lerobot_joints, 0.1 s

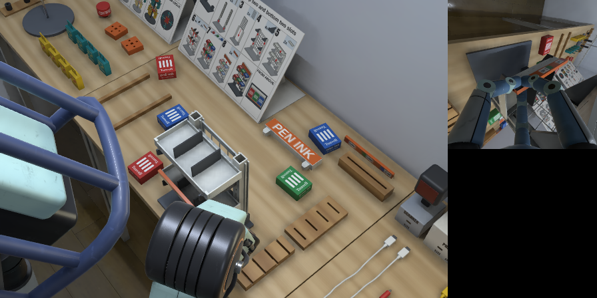R joints -29 18 132 108 31 -134, 342 350 997, 17 70 -70, 42 59 69, 4, tips 0 -9 145, 6 1 145, -14 7 146. Torso joints 298. Base. Camera -11 -186 2062, 39 48 -79, 77 -64 -1
{"j1.pos": -29.3, "j2.pos": 18.5, "j3.pos": 132.1, "j4.pos": 107.9, "j5.pos": 30.7, "j6.pos": -134.0, "grip.pos": 3, "thumb_x.pos": 0.0, "thumb_y.pos": -9.3, "thumb_z.pos": 144.6, "index_x.pos": 5.7, "index_y.pos": 0.9, "index_z.pos": 145.1, "middle_x.pos": -13.6, "middle_y.pos": 6.7, "middle_z.pos": 145.9, "t1.pos": 297.7, "forward.pos": 0.0, "left.pos": 0.0, "turn_left.pos": 0.0}

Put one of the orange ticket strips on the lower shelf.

{"j1.pos": -29.2, "j2.pos": 18.8, "j3.pos": 131.8, "j4.pos": 107.7, "j5.pos": 30.8, "j6.pos": -133.9, "grip.pos": 0, "thumb_x.pos": 0.0, "thumb_y.pos": -1.8, "thumb_z.pos": 141.1, "index_x.pos": -7.5, "index_y.pos": -4.2, "index_z.pos": 136.9, "middle_x.pos": 1.7, "middle_y.pos": -1.4, "middle_z.pos": 137.6, "t1.pos": 297.7, "forward.pos": 0.0, "left.pos": 0.0, "turn_left.pos": 0.0}
